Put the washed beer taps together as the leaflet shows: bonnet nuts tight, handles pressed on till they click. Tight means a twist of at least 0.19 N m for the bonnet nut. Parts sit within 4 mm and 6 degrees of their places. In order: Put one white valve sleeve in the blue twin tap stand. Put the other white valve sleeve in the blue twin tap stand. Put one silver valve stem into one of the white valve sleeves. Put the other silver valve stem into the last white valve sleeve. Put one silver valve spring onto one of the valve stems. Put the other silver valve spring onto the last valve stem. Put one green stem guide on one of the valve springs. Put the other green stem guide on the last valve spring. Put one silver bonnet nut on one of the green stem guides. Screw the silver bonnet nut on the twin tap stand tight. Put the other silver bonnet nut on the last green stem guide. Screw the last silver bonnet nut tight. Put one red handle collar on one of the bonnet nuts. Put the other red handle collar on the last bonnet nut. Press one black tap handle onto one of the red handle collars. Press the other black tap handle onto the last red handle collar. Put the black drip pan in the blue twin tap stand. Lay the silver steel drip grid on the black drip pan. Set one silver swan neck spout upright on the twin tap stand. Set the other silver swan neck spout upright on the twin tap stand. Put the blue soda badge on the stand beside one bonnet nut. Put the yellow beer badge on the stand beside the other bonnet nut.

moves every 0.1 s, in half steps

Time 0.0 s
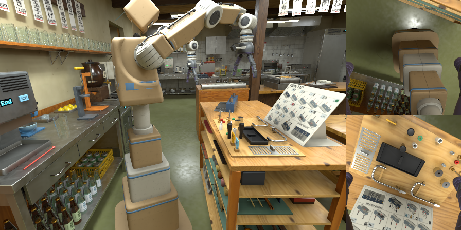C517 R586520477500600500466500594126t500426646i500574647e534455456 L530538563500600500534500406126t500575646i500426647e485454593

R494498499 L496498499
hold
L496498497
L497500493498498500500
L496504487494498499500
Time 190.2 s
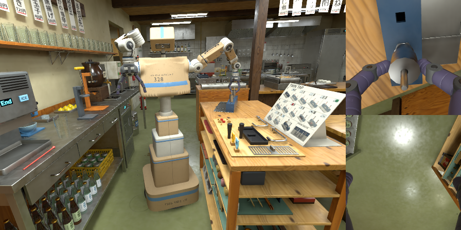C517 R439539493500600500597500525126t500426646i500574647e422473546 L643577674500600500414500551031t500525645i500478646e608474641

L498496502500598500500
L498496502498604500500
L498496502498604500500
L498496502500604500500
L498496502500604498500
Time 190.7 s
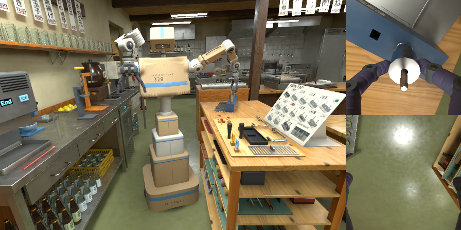C517 R439539493500600500597500525126t500426646i500574647e422473546 L643578674500600500494500600031t500525645i500478646e611479637

L500496502500606500500
L500496502500606500500
L500496502500606500500
L500496500500608500500
L500496500500608500500
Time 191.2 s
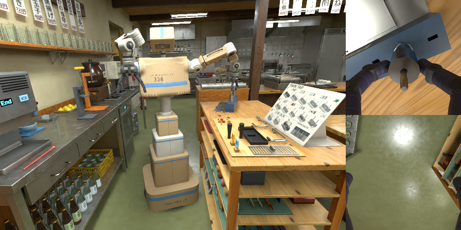C517 R439539493500600500597500525126t500426646i500574647e422473546 L643578674499600500581500559031t500525645i500477646e613485634

L500496500498608498500
L498496500498604498500
L498496500500604500500e502504498
L500496500500606500500e499494504
L498496500498604500500
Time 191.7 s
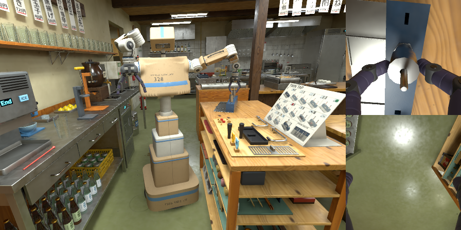C517 R439539493500600500597500525126t500426646i500574647e422473545 L643578674500600500593500462031t500524645i500477646e614488633

L498496500498604500500e500500500
L498496500500606500500i500542477e498496500
L498496500500604500500e498496500
L498496500500608500500
L498496500498606500500e500500500
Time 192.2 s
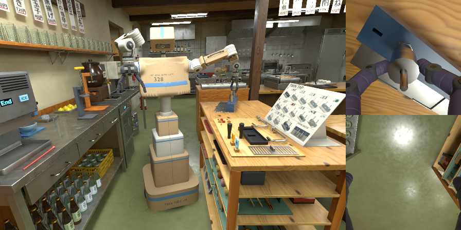C517 R439539493500600500597500525126t500426646i500574647e422473545 L643578674499600500518500402031t500524645i500477646e615489632

L498496500498604500500e499496504
L498496500498606500500e500498500
L498496500500608500500e500502498
L498496500500604500500e498498498
L498496500500602500500
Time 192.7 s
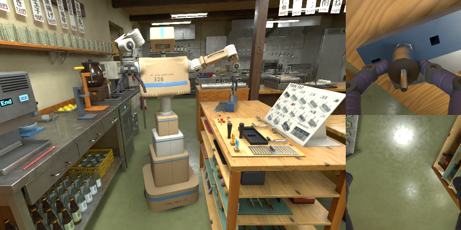C517 R439539493500600500597500525126t500426646i500574647e422473545 L643578674500600500426500432031t500524645i500477646e614488632

L498496500498588500500e502506498
L498496502498568500500
L498496502500536500500
L500496502500514500500
hold
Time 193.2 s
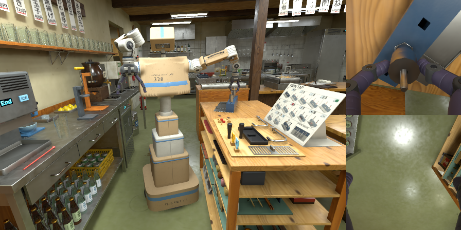C517 R439539493500600500597500525126t500426646i500574647e422473545 L643578674500600500403500477031t500524645i500477646e615490632

hold
Lt500478492i500533485
Lt500492498i500512497
Lt500501500i500499500
L498496502t500503500i500497500
Lt500504500i500495500
Lt500507500i500491500
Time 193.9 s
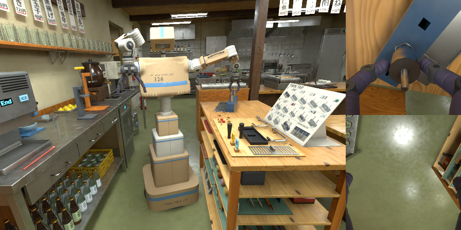C517 R439539493500600500597500525126t500426646i500574647e422473545 L643578674500600500403500478038t500529646i500474646e615490632

Li500493500
Lt500502500
L498496502500496500500
L498496502500472500500
L498496502500446500500
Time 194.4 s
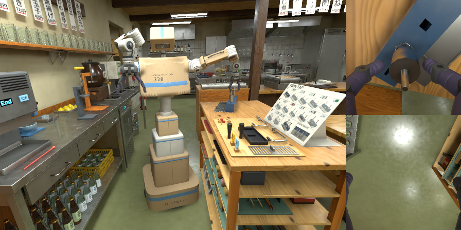C517 R439539493500600500597500525126t500426646i500574647e422473545 L643578674500600500405500468049t500533646i500468647e615489632

L496498501500422500500
L496498501500404500500
L498496502500396500500
L497496504500394498500e490474508
L497496504500396498500
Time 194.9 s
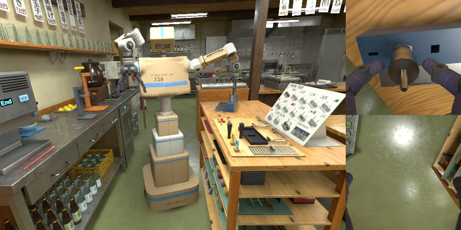C517 R439539493500600500597500525126t500426646i500574647e422473545 L643578674500600500465500406049t500533646i500467647e613484635

L496496501500396500500
L498496502500396500500
L498496502500392500500
L496496501500394500500
L496498501502396500500e489478514
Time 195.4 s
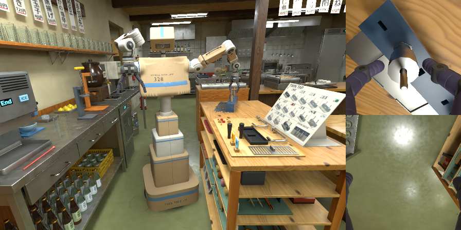C517 R439539493500600500597500525126t500426646i500574647e422473545 L643578674500600499560499420049t500533646i500467647e611479638

L498498500502394500500e492484511
L498496500500394500500e497494504
L498496502500396500500e500502498
L498496502500394500500e500500498
L498496502500396500500e500500498
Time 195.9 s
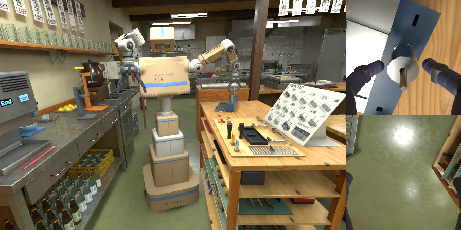C517 R439539493500600500597500525126t500426646i500574647e422473545 L643578674500600500600500509049t500533646i500467647e610477639

L498496502500396500500e500502498
L498498502500396500500
L498498500500394500500e500500498
L498496500500394500500e501502494
L498496502500396500500e500502498
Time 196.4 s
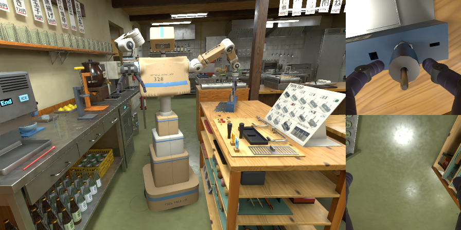C517 R439539493500600500597500525126t500426646i500574647e422473545 L643578673500600500546500589049t500533646i500467647e609476639

L498498502500396500500e500502498
L498498502500394500500e502502498
L498496502500394500500e502502498
L498496502500396500500e500502498
L497498504500392498500e500500502
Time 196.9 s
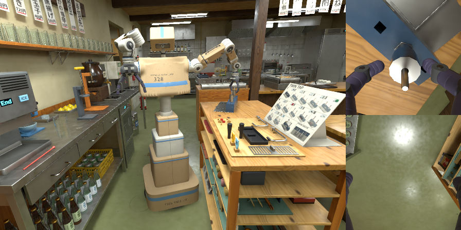C517 R439539493500600500597500525126t500426646i500574647e422473545 L643578673500600500450499586049t500533646i500467647e610477639

L499496504500398498500
L498496502498414500500
L498496502498432500500t500495500i500505500
L498496502500462500500
L498498500500488500500t500495500i500505500
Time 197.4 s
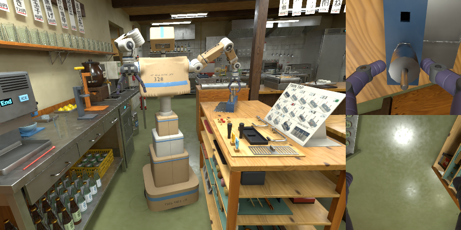C517 R439539493500600500597500525126t500426646i500574647e422473545 L643578674500600500406500533042t500529646i500470647e608474642

Lt500495500i500505500
Lt500499500i500505500
L498496502t500501500i500505500
Lt500501500i500505500
Lt500494498i500507498
Lt500481494i500523491
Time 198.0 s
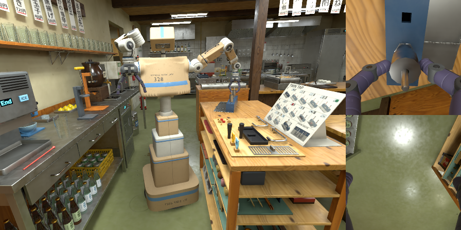C517 R439539493500600500597500525126t500426646i500574647e422473545 L643578673500600500405500532034t500527646i500477647e608474642

Lt500471489i500536481
L498496502500504500500t500470487i500540478
L498496502500528500500t500470487i500541478
L498496502500554498500
L498496502500578498500
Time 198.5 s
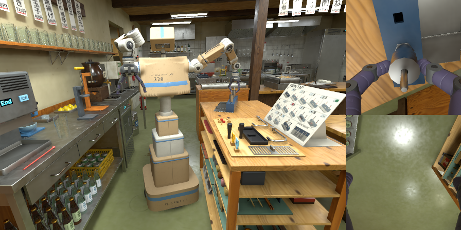C517 R439539493500600500597500525126t500426646i500574647e422473545 L643578673500600500418500557031t500525645i500478646e609475641

L498496502500598500500
L500496502500606500500
L500496502500606500500
L500496502500606500500
L500496502500608500500
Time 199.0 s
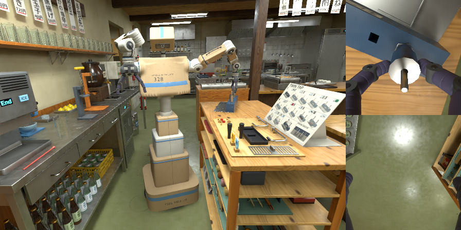C517 R439539493500600500597500525126t500426646i500574647e422473545 L643578674500600500503500600031t500525645i500478646e611480636

L500496502500608500500
L500496502500606500500
L500496500498604500500
L500496500498606500500
L500496500498606498500
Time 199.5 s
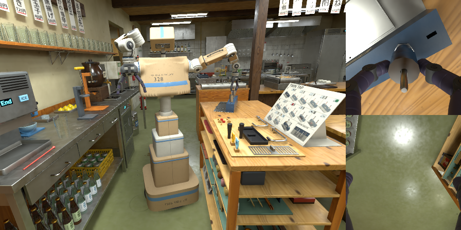C517 R439539493500600500597500525126t500426646i500574647e422473545 L643578674500600500587500550031t500525645i500478646e614486634

L500496500500604498500
L500496500500606500500e503508496
L500496500498606500500
L498496500498606500500e498496500
L498496500500606498500
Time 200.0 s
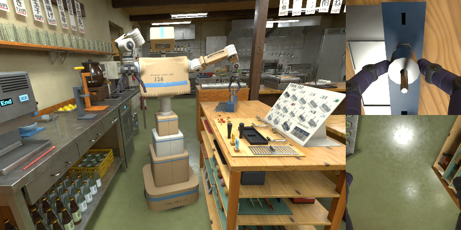C517 R439539493500600500597500525126t500426646i500574647e422473545 L643578674500600500588500453031t500524645i500477646e615488633

L498496500500606500500e500498502
L498496500500604500500
L498496500498604500500e500500500
L498496500498604500500i500542477e500498502
L498496500498606500500e500498502
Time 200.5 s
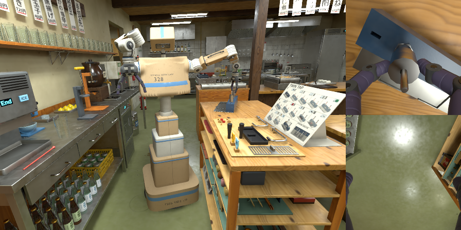C517 R439539493500600500597500525126t500426646i500574647e422473545 L643578674500600500509500400031t500524645i500477646e615489633

L498496500500608500500e500500498
L498496500500606500500e500498502
L498496500500606500500
L498496500498606500500e500500500
L498496500498602500500
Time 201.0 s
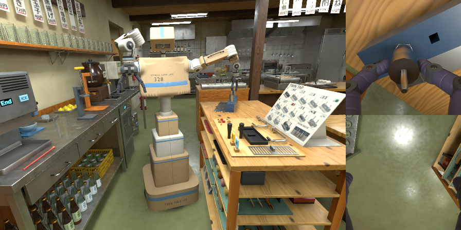C517 R439539493500600500597500525126t500426646i500574647e422473545 L643578674500600500421500439031t500524645i500477646e615489632

L498496502500588500500
L498496502500568500500e500504498
L498496502500538500500
L498496502500514500500
hold
